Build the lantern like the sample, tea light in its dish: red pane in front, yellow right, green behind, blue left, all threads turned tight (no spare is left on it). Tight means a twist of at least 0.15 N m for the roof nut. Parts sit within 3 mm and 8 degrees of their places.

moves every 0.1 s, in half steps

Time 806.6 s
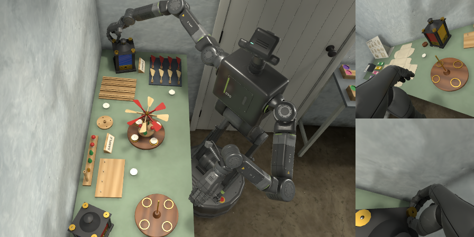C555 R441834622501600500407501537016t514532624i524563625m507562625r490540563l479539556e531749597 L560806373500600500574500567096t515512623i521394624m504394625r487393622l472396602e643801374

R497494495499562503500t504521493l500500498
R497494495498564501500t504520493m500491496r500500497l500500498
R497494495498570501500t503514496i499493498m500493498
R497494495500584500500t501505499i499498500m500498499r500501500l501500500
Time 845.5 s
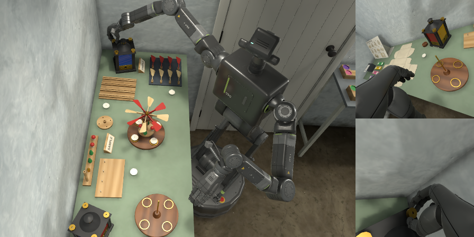C555 R440834621500600500422500563016t514531624i524562625m506562625r490540565l479539559e524743590 L560806373500600500574500567096t515512623i521394624m504394625r487393622l472396602e643801374

R501496497500542500500t504531487i497483494m499485493l501500497
R501496497500550500500i497483494r500500497l501500497
R502496499500552500500t507530487m500485493r500500497
R503496501500554500500t509530487r500500497l500500498
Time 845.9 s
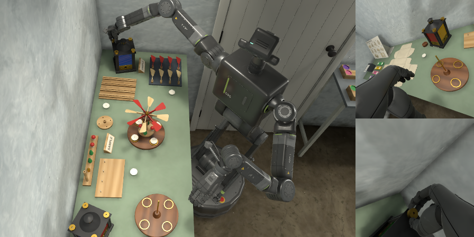C555 R440834621500600500443500582014t509532623i525560625m506562625r490540562l479539555e520743586 L559807372500600500574500567096t515512623i521394624m504394625r487393622l472396602e643801374

R504496500500554500500t511529488i497486495r500500497l500500498
R504496498500550500500t513527489i497487495m499486493l500500498
R504496498500534500500t514525491i497488496m499487494r500501497l500501498e485522492
Rt516522492i497490496l500501498
